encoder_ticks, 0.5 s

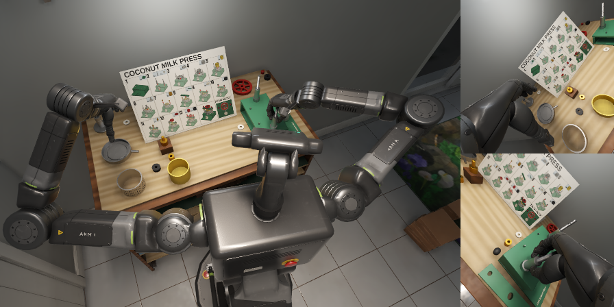R joints 129 57 -122 121 84 -48 39, 443 -183 147, 0 1 -100, 87 49 0, 13, tips 13 33 124, 24 62 125, 6 61 125, -10 41 57, -21 41 52. L joints 125 80 -78 112 97 -94 24, 372 368 321, 0 0 -100, -98 18 0, 96, tips 15 12 123, 21 -106 124, 4 -106 125, -13 -107 122, -28 -104 102. Torso joints 293. Base. Camera -229 138 977, 54 -12 -83, -19 -98 1
3518,2698,654,3430,3006,1498,2486,13,13,33,124,24,62,125,6,61,125,-10,41,57,-21,41,52,3468,2960,1159,3324,3157,973,2325,96,15,12,123,21,-106,124,4,-106,125,-13,-107,122,-28,-104,102,293,0,0,2048

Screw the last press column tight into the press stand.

3542,2496,645,3456,2893,1166,3270,0,19,54,116,22,50,121,6,52,121,-10,43,55,-21,41,51,3467,2961,1158,3325,3156,974,2324,96,15,12,123,21,-106,124,4,-106,125,-13,-107,122,-28,-104,102,294,0,0,2048
